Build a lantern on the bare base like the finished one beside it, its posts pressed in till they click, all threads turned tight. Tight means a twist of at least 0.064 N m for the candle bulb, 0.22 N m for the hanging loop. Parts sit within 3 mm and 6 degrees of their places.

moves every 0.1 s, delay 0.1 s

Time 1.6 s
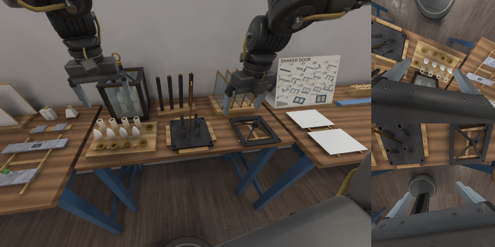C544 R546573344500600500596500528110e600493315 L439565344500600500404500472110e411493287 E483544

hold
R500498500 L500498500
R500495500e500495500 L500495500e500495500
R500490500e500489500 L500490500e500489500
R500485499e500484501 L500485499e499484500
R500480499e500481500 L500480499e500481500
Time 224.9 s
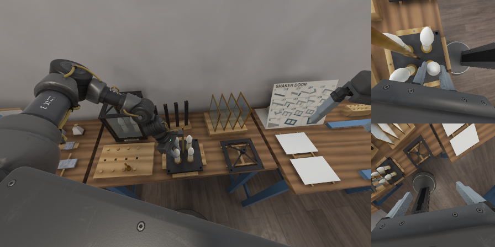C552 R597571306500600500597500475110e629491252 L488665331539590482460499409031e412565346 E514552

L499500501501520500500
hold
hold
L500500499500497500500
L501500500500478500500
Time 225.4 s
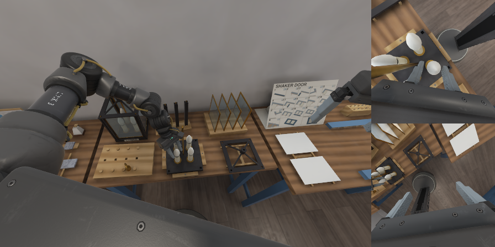C552 R597571306500600500597500475110e628491252 L488665331531591471431500427046e418562348 E514552

L501500500500455500500
L500500501500442500500
L499500501500440499500e479518490
L499500501500443499500
L500500501500445500500
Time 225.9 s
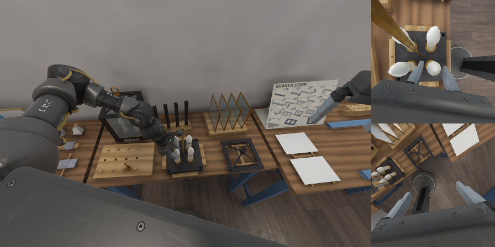C552 R597571306500600500597500475110e629491252 L488665332542591504510499400046e407571343 E514552

L501500502500453500500e523515503
L502499502501460500500
L500500501500465501500
L499500501500467501500
L499500500500468501500
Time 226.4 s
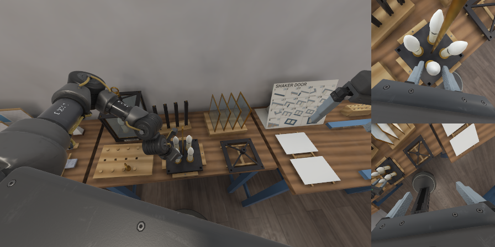C552 R597571306500600500597500475110e628491252 L488665332530591530572499431046e419575345 E514552

L500500501501468501500
L500500502501467501500e572490500
L500500502500465501500e575479495
L498500501500459501500e577472490
L497499501500454502500e573468485
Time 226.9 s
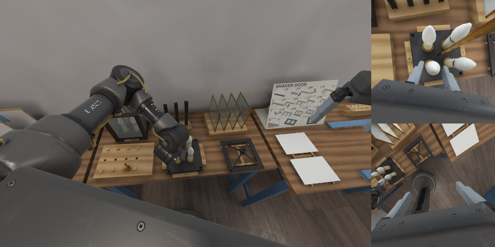C552 R597571306500600500597500475110e628491252 L488665332506591541599498489046e460567346 E514552

L497498501501457502500e558472484
L498498501501465501481e534483488
L499499501500477501500
L499500501
hold
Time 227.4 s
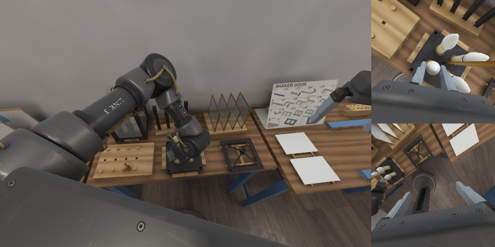C552 R597571306500600500597500475110e628491253 L487665332480591538588499548031e476560341 E514552

hold
L499501501500500500495
hold
hold
hold
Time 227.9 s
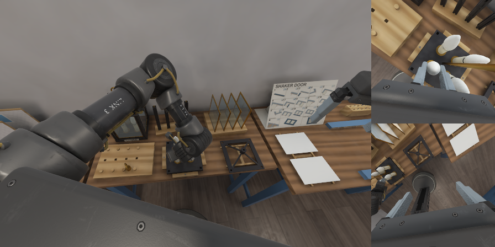C552 R597571306500600500597500475110e628491253 L487665332480591537588499548031e476560341 E514552

L500501501500523500500e496498502
L500501501500545500500
L501501501500550500500e465504514
L500501501500545501500e449509518
L500501501500540501500
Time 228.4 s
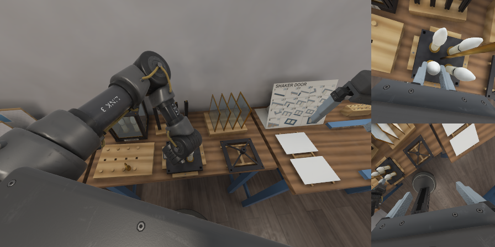C552 R597571306500600500597500475110e628491252 L488665332503591542600499494031e464561346 E514552

L500501500500537501500
L500501500500534501500
L500501500500533501500e431505504
L500501500500534500500
L500501500500536500500e444502494
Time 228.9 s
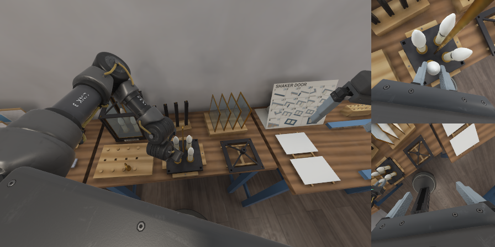C552 R597571306500600500597500475110e629491252 L488665332528591532576499436031e429564349 E514552

L500501500500537500500
L500501500500542501500e458502492
L501501500501550501500e459513488
L500501499501556500500e473509491
L498501499500558500500
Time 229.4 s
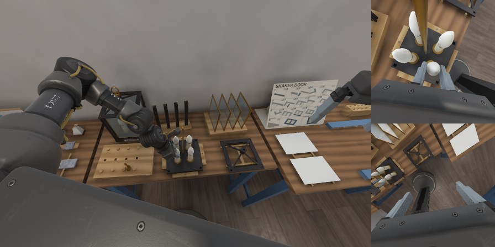C552 R597571306500600500597500475110e628491252 L489665332542591504510499401032e408566345 E514552

L498500500501547500500e509497503
L499500500501530500500
L500500500501515500500
hold
hold
